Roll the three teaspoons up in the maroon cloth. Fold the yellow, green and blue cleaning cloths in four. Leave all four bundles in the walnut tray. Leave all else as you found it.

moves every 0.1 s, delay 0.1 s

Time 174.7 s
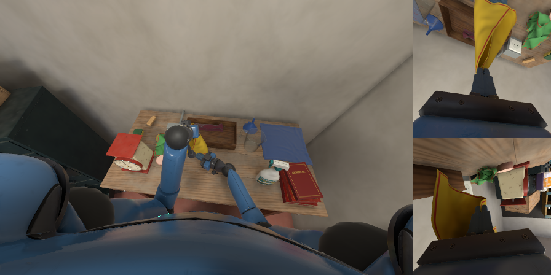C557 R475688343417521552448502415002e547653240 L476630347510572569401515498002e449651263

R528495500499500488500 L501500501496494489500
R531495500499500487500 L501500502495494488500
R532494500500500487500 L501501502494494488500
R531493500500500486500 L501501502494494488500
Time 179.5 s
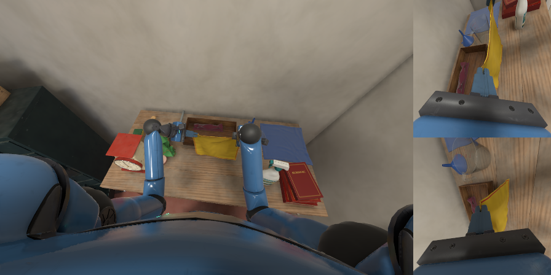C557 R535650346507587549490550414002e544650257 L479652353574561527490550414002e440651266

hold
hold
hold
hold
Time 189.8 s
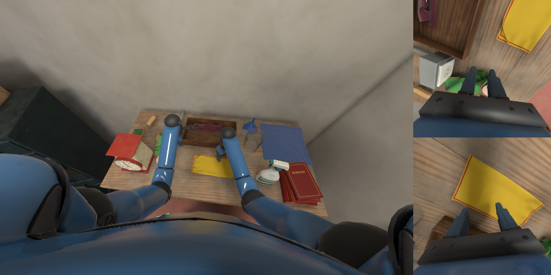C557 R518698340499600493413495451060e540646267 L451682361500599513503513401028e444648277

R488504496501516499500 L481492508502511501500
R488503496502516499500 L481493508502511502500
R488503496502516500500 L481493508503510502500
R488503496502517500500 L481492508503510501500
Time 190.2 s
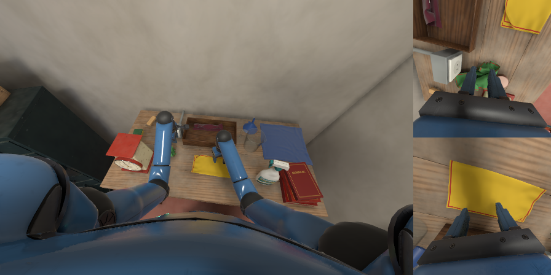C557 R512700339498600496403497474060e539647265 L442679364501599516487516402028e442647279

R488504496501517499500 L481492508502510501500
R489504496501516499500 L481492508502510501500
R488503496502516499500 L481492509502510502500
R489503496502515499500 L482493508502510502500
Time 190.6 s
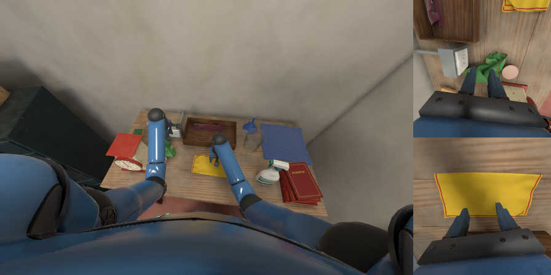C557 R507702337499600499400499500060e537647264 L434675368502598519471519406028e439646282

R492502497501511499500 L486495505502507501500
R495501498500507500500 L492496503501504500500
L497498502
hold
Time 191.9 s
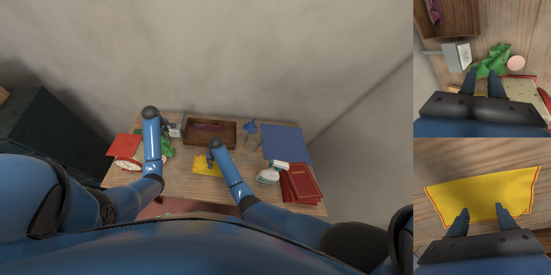C557 R505709336500600499401500512060e536647263 L430674370503598520464520409028e437645284

R500518499
R501516500
R501512500
R500508500
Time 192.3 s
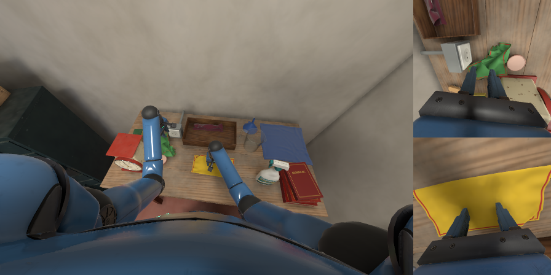C557 R505716336500600500401500512060e536647263 L430674370503598520464520409028e437645284

hold
hold
hold
hold
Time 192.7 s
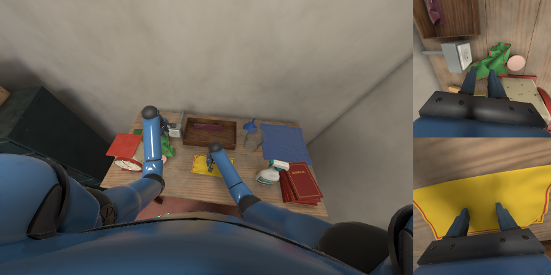C557 R505718336500600500401500512060e536647263 L430674370503598520464520409028e437645284

R500501499
R500502500
R500503500
R500503500
hold
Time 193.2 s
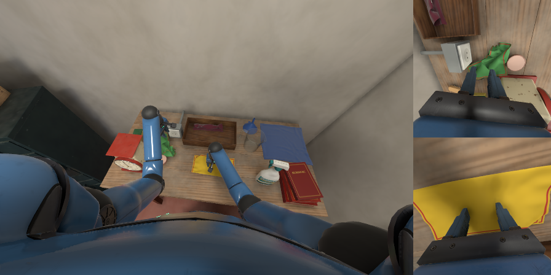C557 R505718336500600500401500512060e536647264 L430674370503598521464520409028e437645284

hold
hold
R500503500500500500497
hold
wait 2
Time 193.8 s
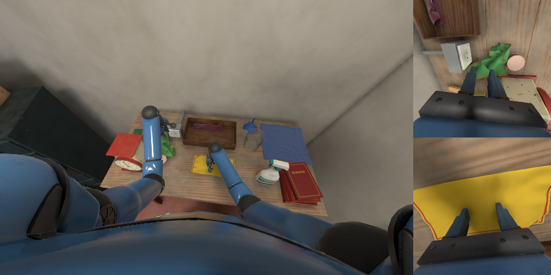C557 R505718337500600501401500512058e536647264 L430674370503598521464520409028e437645284

R501503499500500500497
hold
R501503499500500500497
hold
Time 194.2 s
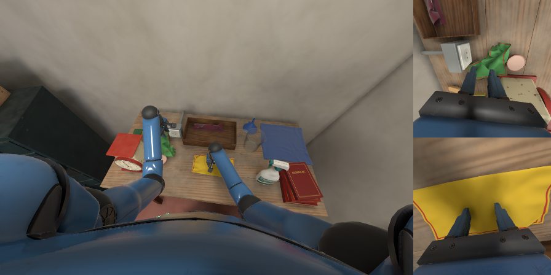C557 R505718337500600501401500512055e536647264 L430674370503598521464520409028e437645284

R500503499499500500497
hold
R501503499500500500497
hold
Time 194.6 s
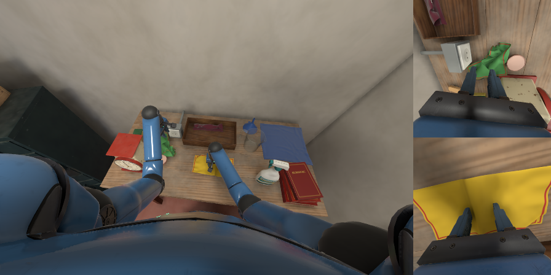C557 R505718337500600500401500512047e536647264 L430674370503598521464520409028e437645284

R501503499500500500497
hold
R500503499500500500497
L500500500
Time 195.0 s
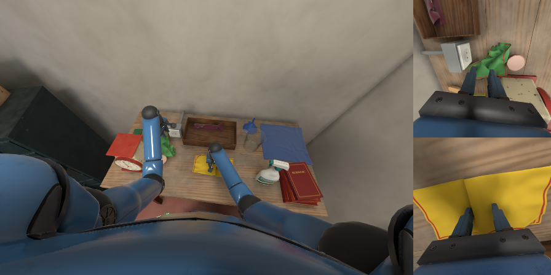C557 R505718337500600501401500512041e536647264 L430674370503598521464520409028e437645284

R500504499499500500497
hold
R501503499500500500497
hold
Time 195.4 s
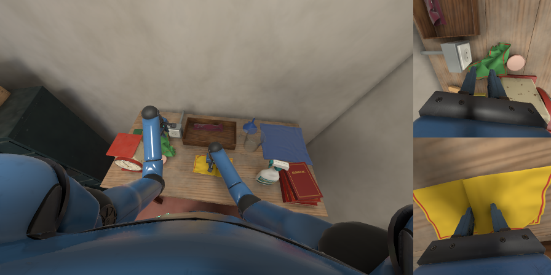C557 R505718337500600501401500512036e536647264 L430674370503598521464520409028e437645284

R501504499500500500497
hold
R501503499499500500497
hold
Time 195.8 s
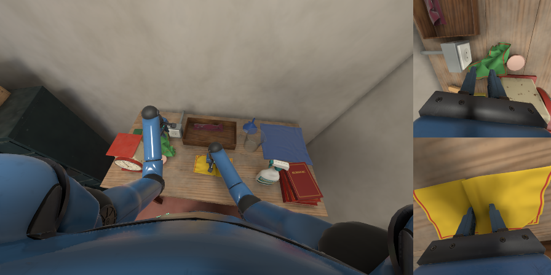C557 R505718337500600501401500512031e536647264 L430674370503598521464520409028e437645284

R500503499500500500497
R500504499
R500504499500500500497
hold
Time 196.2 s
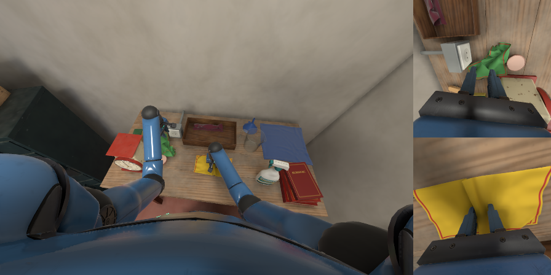C557 R505718337500600501401500512028e536647264 L430674370503598521464520409028e437645284

R501503499499500500497
hold
R500504499500500500497
hold
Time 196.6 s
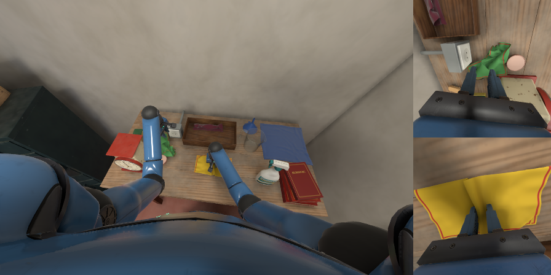C557 R505718337500600500401500512020e536647264 L430674370503598521464520409028e437645284

R501503498500500500497
hold
R501504499499500500497
hold
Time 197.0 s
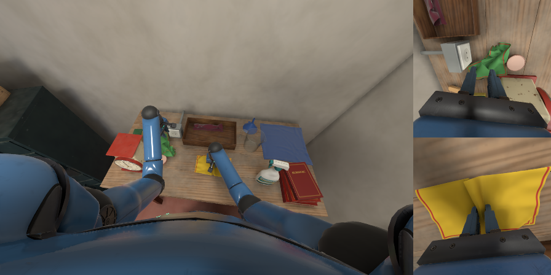C557 R505718337500600501401500512015e536647264 L430674370503598521464520409028e437645284

R500503499500500500497
hold
hold
hold
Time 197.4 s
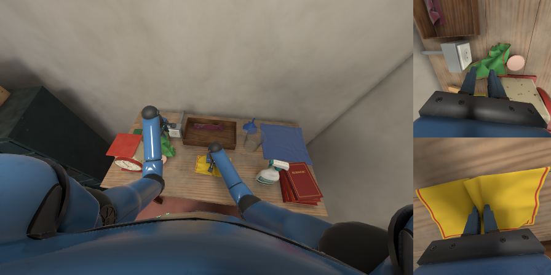C557 R505718337500600501401500512014e536647264 L430674370503598521464520409028e437645284

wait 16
R500502500500500500493
R501503499499500500493
R501503499499500500493
R501502499
R501502499499500499494
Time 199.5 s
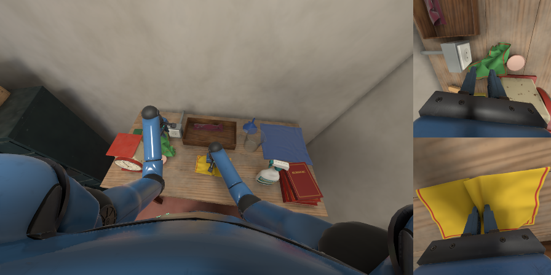C557 R505718337500600500401500512011e536647264 L430674370503598521464520409028e437645284

R501502499499500499495
R501502499500501500495
R501502499500501500495
hold
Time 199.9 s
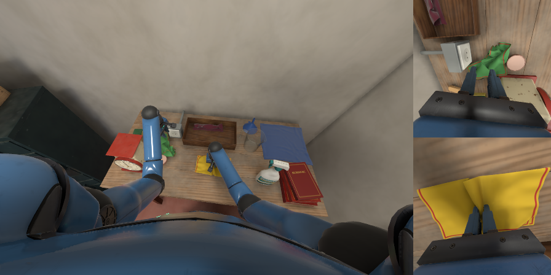C557 R505718337500600500401500512011e536647264 L430674370503598521464520409028e437645284

hold
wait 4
R501498499 L500500499501502501500
R501492499 L500500498502504501500
R500483499 L500501496503507502500
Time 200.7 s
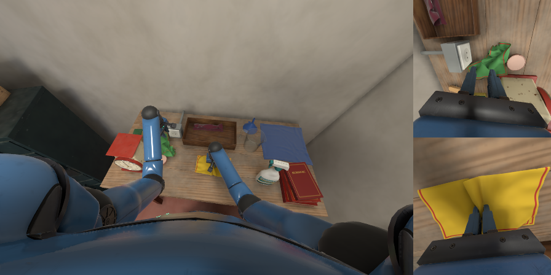C557 R505717336500600500401501512010e536647263 L430674370502598522462521410028e437645283

R500474499 L499502494504510502500
R500471500 L499502493505512502500
R499471500500500501500 L498502492505512503500
R498471501500500503500 L498503492505512503500
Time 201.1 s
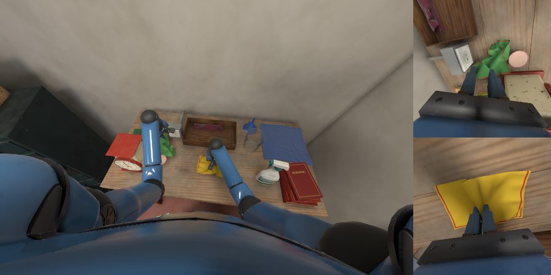C557 R505706336500600500401500512010e537648263 L429675367503596527448525419028e437648277

R498472502500500504500 L499504493506512503500
R498473504500500505500 L499504492506512504500
R497473504501500507500 L499504491506513505500
R497473504501500507500 L499504492506513504500
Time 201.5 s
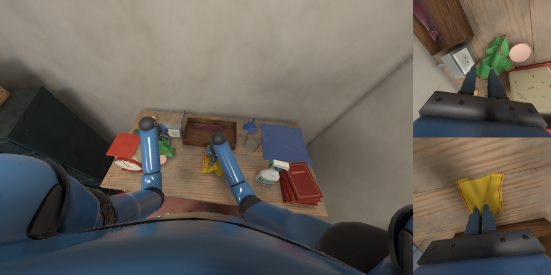C557 R504694337493600501401493512010e537647263 L429676364503594535432528432028e438650268

R497474504501500507500 L498504492506512504500
R494476508501500508500 L498504492506512505500
R491478512501500510500 L498505492506512505500
R488480517501500511500 L498505492506512505500
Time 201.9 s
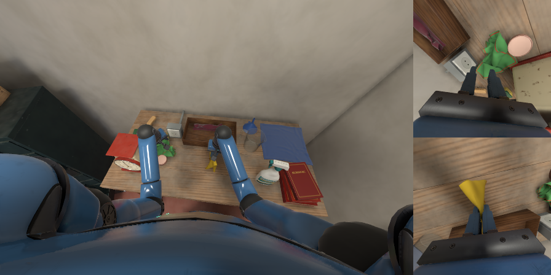C557 R502684340483598502402483512010e538647266 L428678361504591542420528447028e439652262

R486482520501500512500 L499505493506511505500
R486484522501500513500 L499505493506511505500
R486484522502500513500 L499505493505511506500
R485483522502500512500 L499505493505511506500
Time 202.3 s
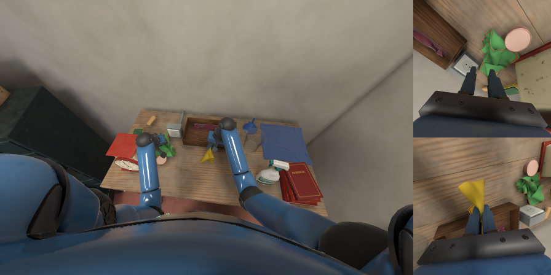C557 R496675349463593504408463511010e538643274 L427681357505586550409524468028e440653252

R485484522502500512500 L499504493506510505500
R485488522502500511500 L498504493506509505500
R484492523501500509500 L499504494505509506500
R483495524501500508500 L499504495504508505500
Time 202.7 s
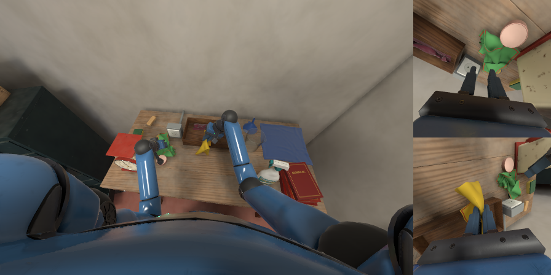C557 R490669358449586505415449510010e538640280 L427682354506583556403519482028e442653246

R483498525501500507500 L499504495504507505500
R483500524501501506500 L499503496505507505500
R483500524501501506500 L499503495504507505500
R483499524501500506500 L499503495504507505500
